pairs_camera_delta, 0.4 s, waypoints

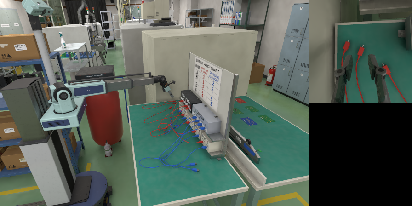R 178 -78 1866, 51 69 52, 21 48 -85, 32. Base. Camera 861, -4 -90 -44

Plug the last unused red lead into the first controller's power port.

position x=-4 y=-6 z=+47 rotation rx=+0.2 ry=-0.1 rz=+0.0 | base forward=-1 left=+0 turn_left=+0.0
